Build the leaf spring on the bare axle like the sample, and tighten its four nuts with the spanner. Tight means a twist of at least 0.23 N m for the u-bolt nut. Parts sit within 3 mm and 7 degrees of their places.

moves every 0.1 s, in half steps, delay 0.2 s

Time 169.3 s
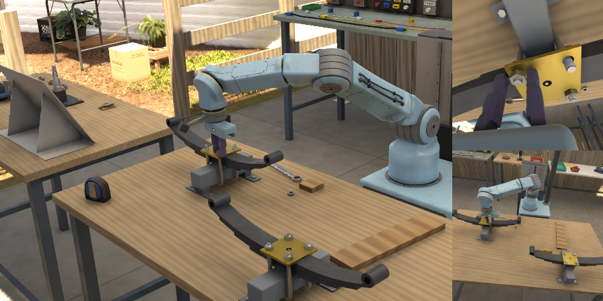C522 R479676688500600500422500562025e557612669

R498500490500390500500e500480527
R500500490500392500500
R501500487500390500500
R504498491500390500500
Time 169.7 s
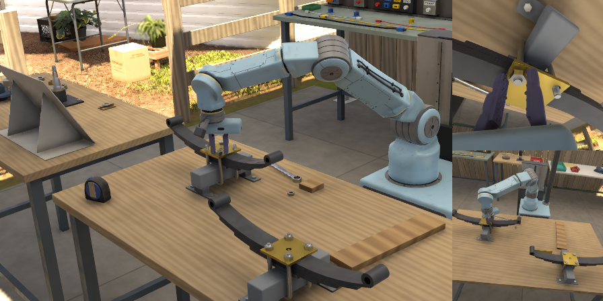C522 R478676686501600500401501485025e557608675

R508498492500390500500
R508500492500390500500
R509500494500390500500
R509500496500390502500
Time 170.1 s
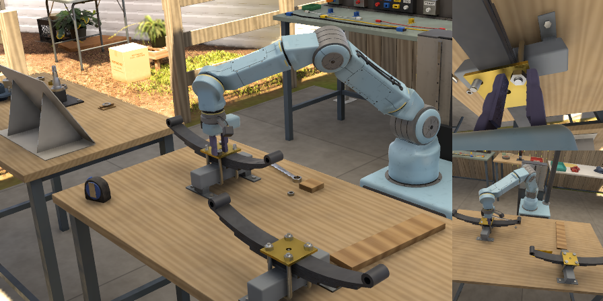C522 R479676684501600500436500423025e558603682

R512500499500390502500
R513498501500390500500
R511500504500388500500
R510500506500390500500
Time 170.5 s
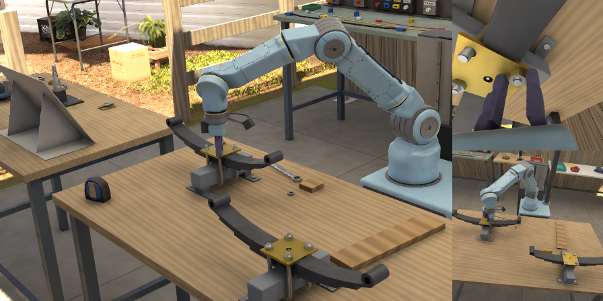C522 R482676683500600500513500401025e559599690

R508500506500392500500
R506500509500390500500
R505500511500390502500
R503500512500390502500
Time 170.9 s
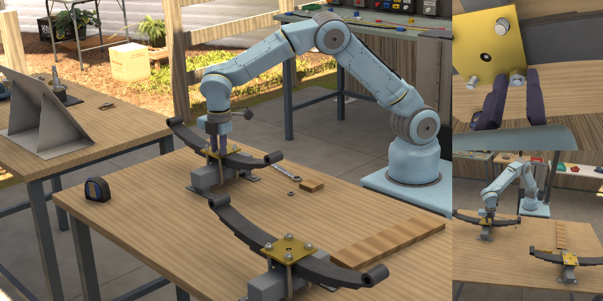C522 R484676685501600500588499452025e559596697

R501498512500390500500
R498500511500392500500e496500526
R496500511500390500500
R494500508500394502500
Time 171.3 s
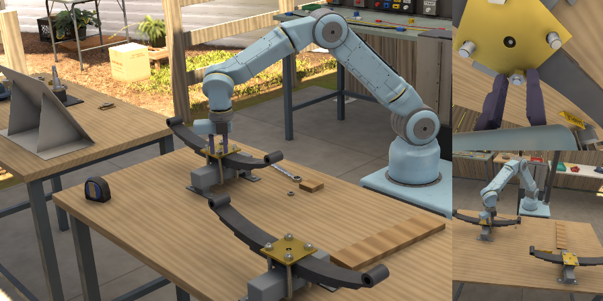C522 R484676687501600500597499523025e558596704

R491500506500406502500
R492500500500428500486
R493500497500458500500
R498500499500484500500
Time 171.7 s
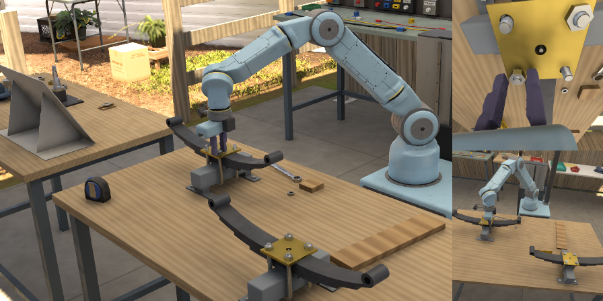C522 R483676688500600500557500582025e557597710

R500500502
hold
hold
R500500502500502500490
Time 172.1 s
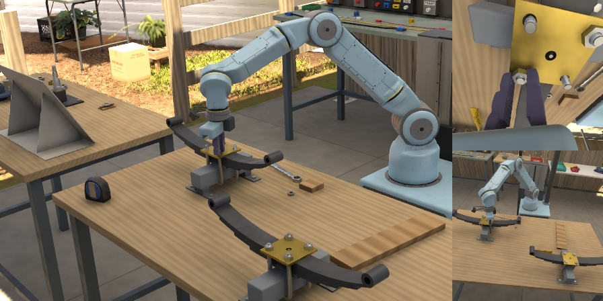C522 R482676688500600500546500589016e556597710

hold
hold
hold
R500500502500504500500
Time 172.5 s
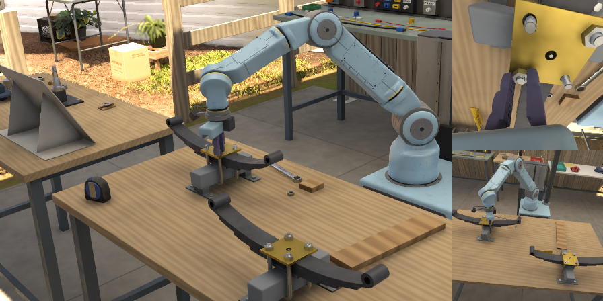C522 R482676688500600500546500589016e556597710

R502500501500524500500
R504500499500548500500
R505500497500576498500
R505500495500600498500
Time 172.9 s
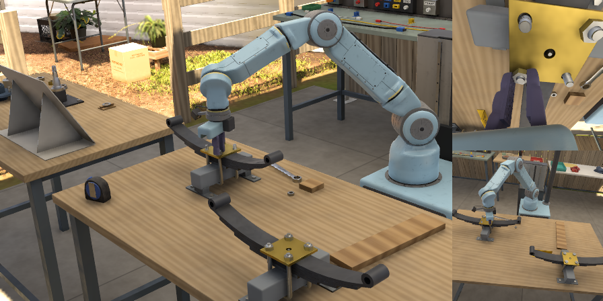C522 R482676688500600500561500579016e557597709

R505500495500608500500
R503500493500610500500
R503500493500610498500
R501502494500610498500
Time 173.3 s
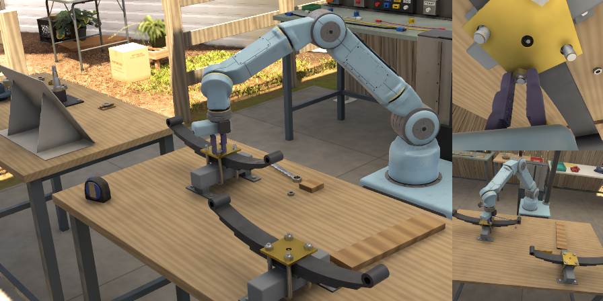C522 R483676686500600500599500513016e558596702

R499502494500612498500
R497502495500610498500
R497502495500610498500
R495502495500610498500
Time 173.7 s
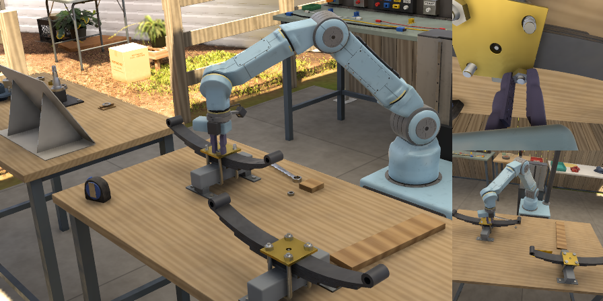C522 R483676685500600500577500436016e559597695

R495502497500610498500
R494502499498608500500e500514463
R494502499498610500500
R494502501500610498500
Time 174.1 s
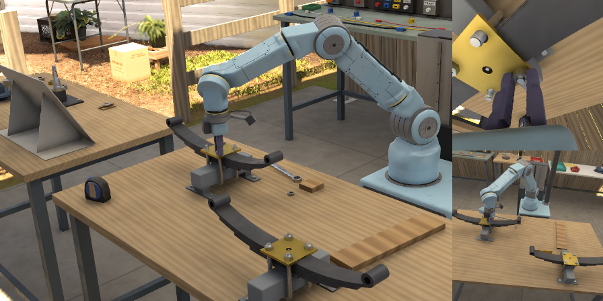C522 R481676684500600500495500400016e559600688

R495502503500610498500
R495502505500610498500
R497502505498610499500
R497502507498608500500
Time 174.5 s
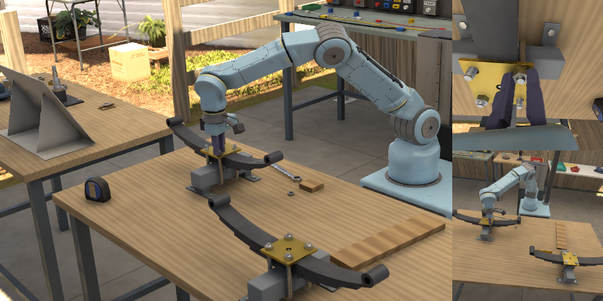C522 R480676685500600500429500430016e558603681

R499502506500610500500
R502502508500610498500
R504504507500610498500e499528461
R504504507500610500500e499530459
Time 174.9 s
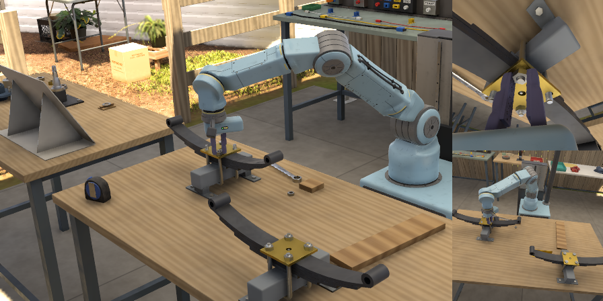C522 R479676686500600500400500504016e558608674

R506504507500610500500e499530461
R507504504500610500500e499532461
R509504504500612498500
R509504502500610498500
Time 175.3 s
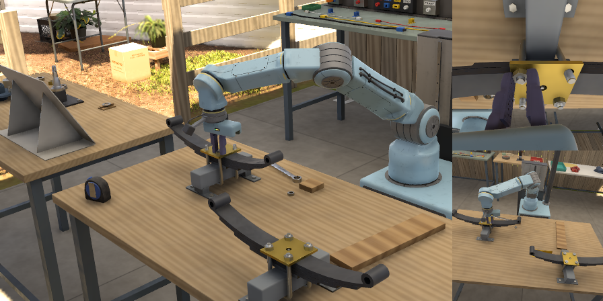C522 R480676688500600500436500577016e558614666

R511504502500608500500
R510504500500606500500
R510504498500594500500
R508504498500574500500
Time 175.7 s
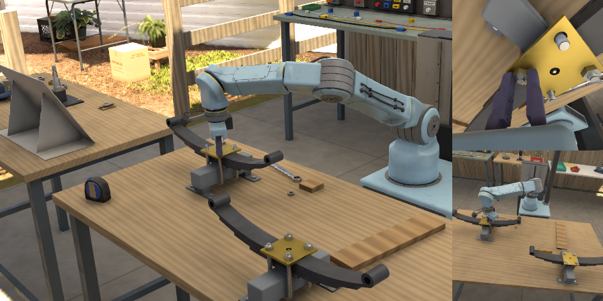C522 R481676688500600500513500599016e557622658

R506504499500542498500
R504504499500514498500
hold
hold
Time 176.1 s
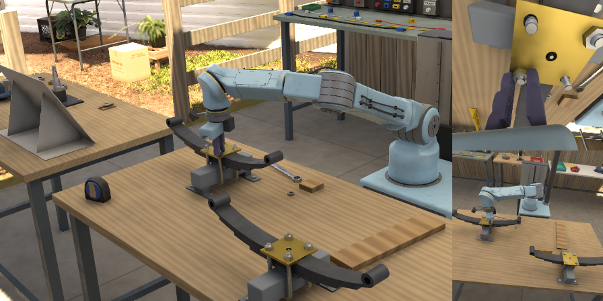C522 R482676688500600500546500589016e557626655

R500500500500500500500
hold
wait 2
R500500500500498500510
R500500500500500500509
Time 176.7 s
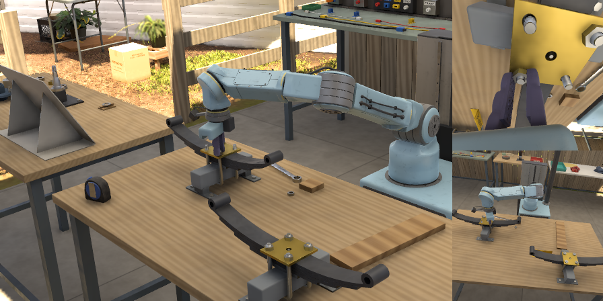C522 R482676688500600500547500588016e557626655

R500500500500500500500
hold
R500500500500492500500
R501502504500468500500
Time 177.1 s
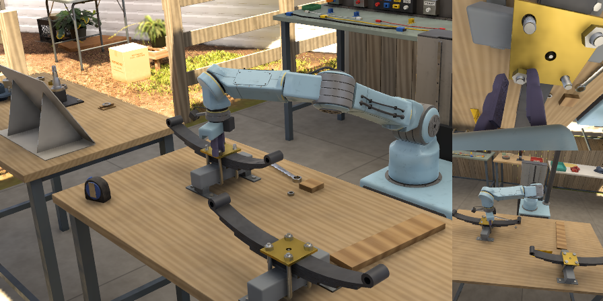C522 R482675688500600500547500588025e557626655

R499504506500442500500
R495502505500416500500
R490500502500398500500
R487498499500392500500
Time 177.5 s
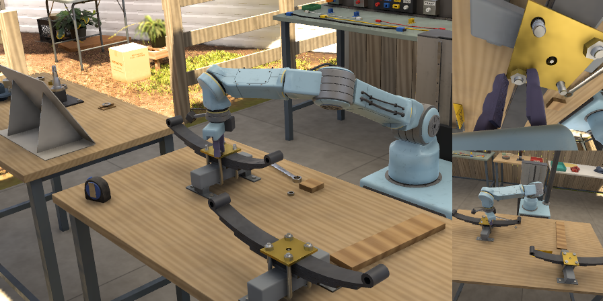C522 R482676689500600500507500600025e557621659

R489498496500392500500
R490500494500390500500
R492498492500390500500
R494498491500390500500
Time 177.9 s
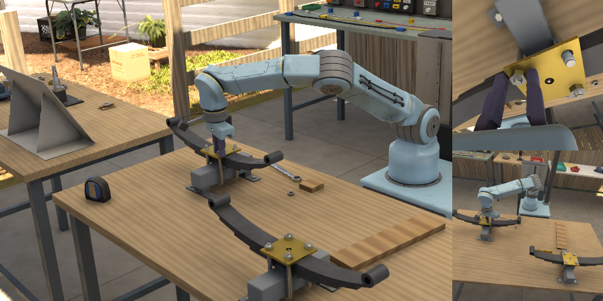C522 R480676689500600500440500580025e557613668

R496500491500392500500
R498500490500390500500
R501498487500390500500
R504498489500390500500e501482524
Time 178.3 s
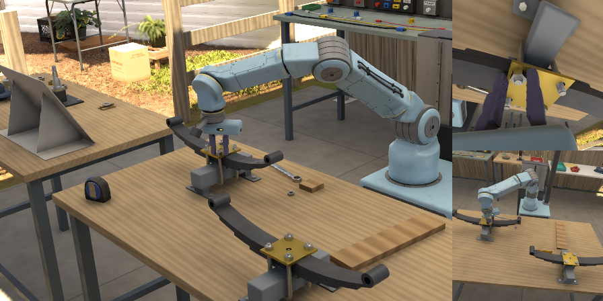C522 R478676686500600500400500499025e557607675

R504500491500392500500
R506500490500390500500
R509500494500390500500
R509500496500392502500
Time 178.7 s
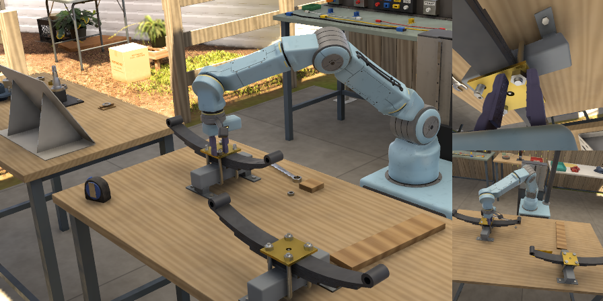C522 R479676684500600500433500425025e558603682

R512500497500390500500
R512498499502390500500
R511500502500390502500
R511500504500390500500
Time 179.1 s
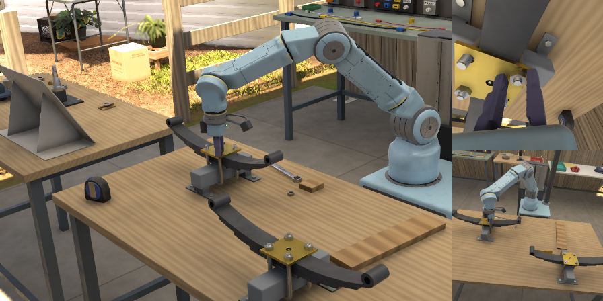C522 R481676683501600500499500400025e559599689

R510500506500390500500
R508500506500390500500
R506500509500392502500
R505500511500392502500
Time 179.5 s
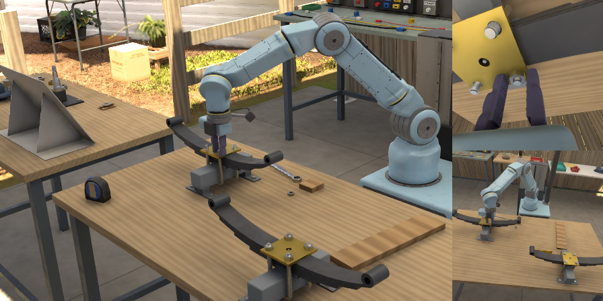C522 R483676684501600500574499432025e559597696

R503500512500390500500
R501500512500390500500
R496500511500390500500
R494500510500392500500
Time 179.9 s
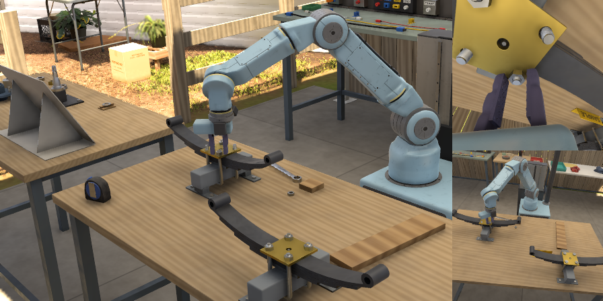C522 R484676687500600500598500519025e558596704

R494500508500396500500
R491500504500410502500
R492500500500436502486
R496500499500468500500
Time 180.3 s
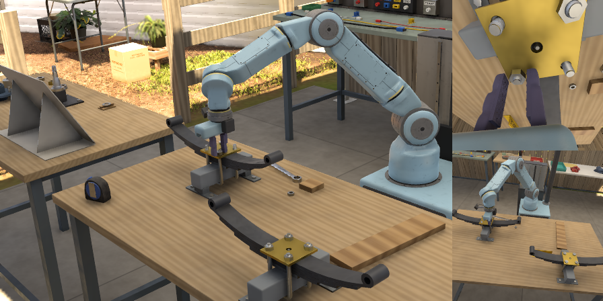C522 R483676688500600500564500577025e556597710

hold
hold
hold
hold
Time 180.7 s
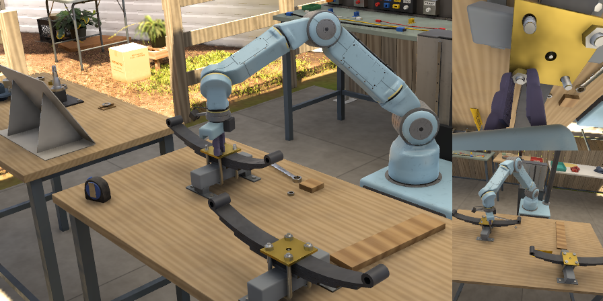C522 R482676688500600500546500589016e556597711

R500500502500500500490
hold
hold
hold
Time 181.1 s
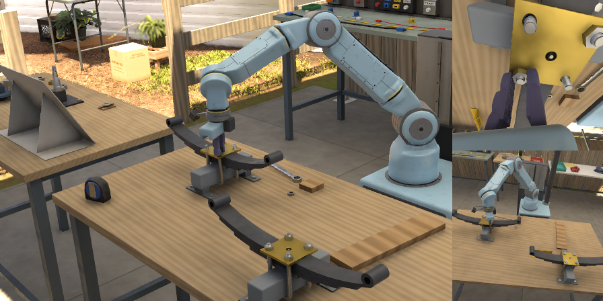C522 R482676688500600500546500589016e556597711

R500500502500508500500
R502500500500530500500
R504500499500558498500
R505500497500584498500
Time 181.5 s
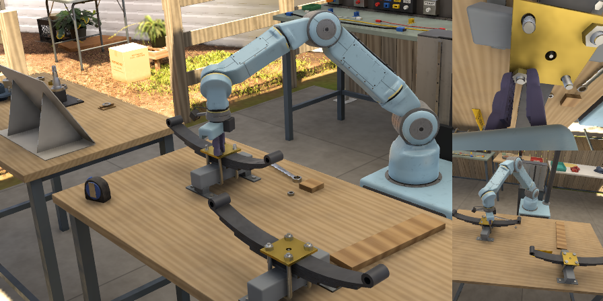C522 R482676688500600500554500584016e556597710

R505500495500602500500
R503500495500610500500
R503500493500610498500e509500461
R501500494500610498500
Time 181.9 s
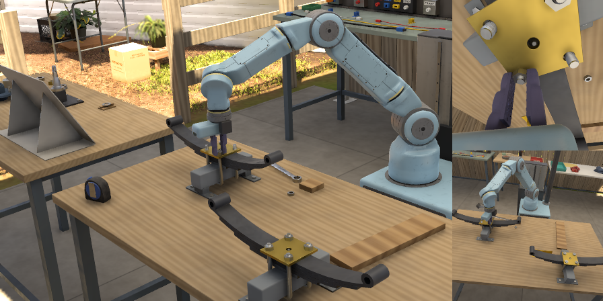C522 R483676687500600500596500528016e557596705

R501500494500610500500
R499500494500608500500
R497500495500610498500
R497500495500610498500
